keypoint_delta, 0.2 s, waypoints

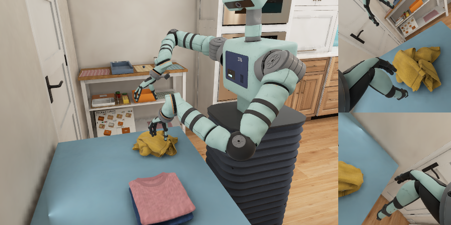R -123 387 1115, 0 100 -1, -97 0 -25, 81, tips 13 -10 103, 18 89 104, 3 90 105. L -50 479 886, 0 100 0, 74 0 -68, 54, tips 13 -6 105, 18 -72 106, 4 -73 105. Base. Camera 588, -1 39 92, 100 2 0

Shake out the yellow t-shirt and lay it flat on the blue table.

R501499500499500500499500500 L501507500503501496497501502t500500500i500500500m500501500 B500500500
